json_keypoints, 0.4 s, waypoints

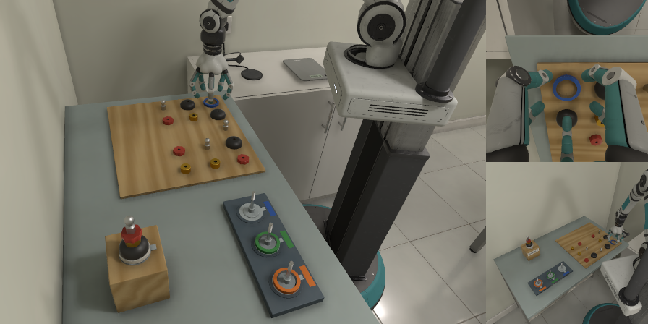R 522 -111 53, 0 0 -100, 52 86 0, 82, tips 0 -49 147, 47 -15 146, 29 40 146, -29 40 146, -47 -15 146. Base. Camera 410 992 668, -2 -77 -64, -100 -5 8
{"arm": {"points": [522.5, -111.3, 172.9, 495.8, -154.9, 52.9, 548.8, -67.4, 53.0], "thumb": [0.0, -49.1, 146.8], "index": [46.9, -15.3, 146.2], "middle": [28.8, 39.7, 146.2], "ring": [-28.8, 39.9, 146.3], "little": [-46.7, -14.9, 146.4]}, "base": [0.0, 0.0, 0.000]}

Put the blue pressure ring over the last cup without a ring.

{"arm": {"points": [522.6, -112.3, 152.6, 498.4, -151.7, 32.6, 546.3, -72.6, 32.6], "thumb": [0.0, -44.1, 146.8], "index": [42.9, -14.3, 146.2], "middle": [26.8, 35.7, 146.1], "ring": [-25.8, 35.9, 146.3], "little": [-41.7, -13.9, 146.4]}, "base": [-0.1, 0.2, 0.000]}
